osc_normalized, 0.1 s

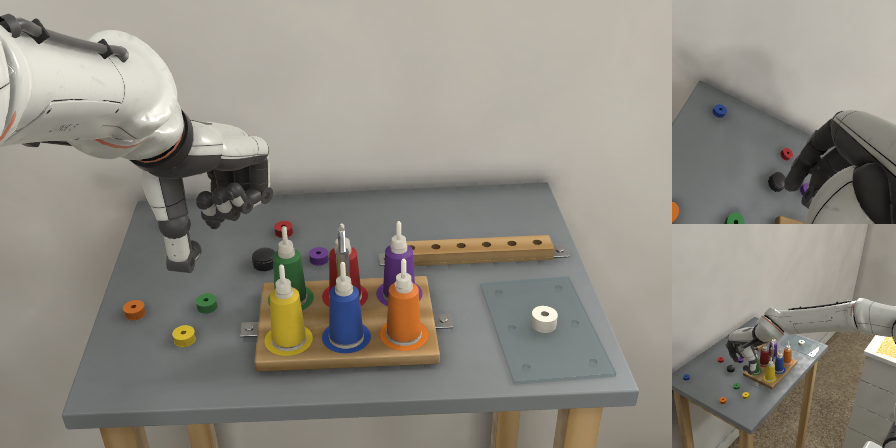R 668 -10 101, 5 -3 -100, 97 -25 5, 24, tips 23 34 154, 24 96 157, 9 62 105, -14 57 93, -31 56 85. Camera -87 -207 627, 83 6 -55, 4 -100 -5

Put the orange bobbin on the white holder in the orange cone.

[-0.003, 0.047, -0.026, 0.004, 0.008, -0.001, 0.69, 0.002, 0.014, -0.002, 0.000, 0.000, 0.000, 0.000, 0.000, 0.000, 0.000, 0.000, 0.000, 0.000, 0.000, 0.000]
